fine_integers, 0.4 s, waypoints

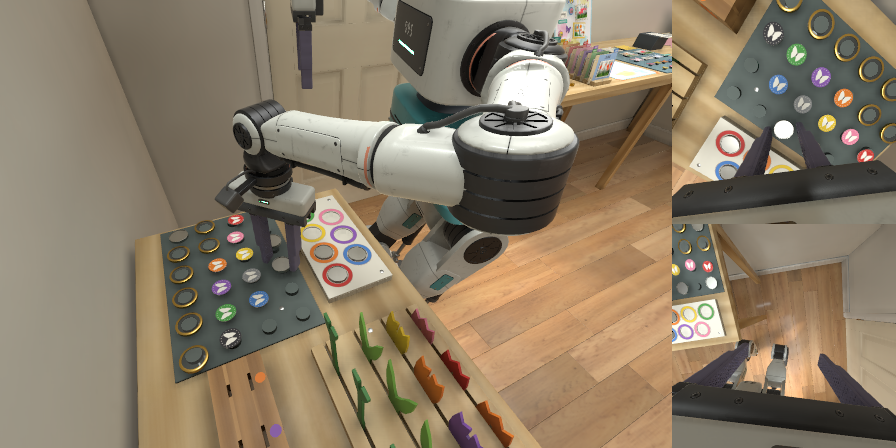R 348 -134 1030, 0 0 -100, 0 -100 0, 128. L 431 285 832, 0 0 -100, 88 -47 0, 45. Base. Camera 398 703 1285, -12 -74 -67, -99 14 2
34799,-13435,103012,-31393,4,0,12800,43120,28532,83219,-26927,-16179,49,4503,0,0,0

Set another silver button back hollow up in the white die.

34796,-13439,103020,-31390,11,3,12800,43117,28528,82807,-26927,-16180,38,3203,-15,-2,1
